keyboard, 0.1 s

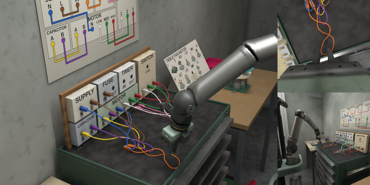R 93 711 1001, -18 97 19, 73 0 68, 22. Camera 1732, -1 43 90, 100 3 0

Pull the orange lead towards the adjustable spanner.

> a2 f5 s1 e3
